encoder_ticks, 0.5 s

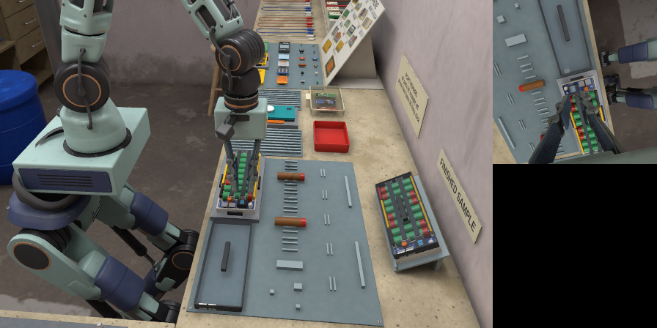R joints -19 13 -37 129 12 41 64, 370 -93 877, 0 0 -100, -100 1 0, 20. Torso joints 282. Camera 439 -811 1421, -7 82 -57, 100 8 -1
1837,2197,1629,3520,2185,2509,2775,20,282

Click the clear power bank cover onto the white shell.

2048,2270,1616,3447,2246,2531,2518,20,282
